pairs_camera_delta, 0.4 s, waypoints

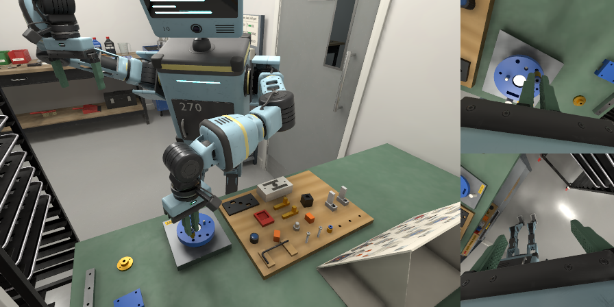R -427 -201 691, 0 85 53, -98 -10 17, 110. L -101 196 629, 1 86 52, -76 34 -56, 11. Base. Camera 603, 0 -85 -53

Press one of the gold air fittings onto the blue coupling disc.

R: position x=+0 y=+0 z=+0 | L: position x=+0 y=+4 z=+3 rotation rx=+0.4 ry=-0.2 rz=+0.3 grip=-10 | base forward=+0 left=+0 turn_left=+0.0
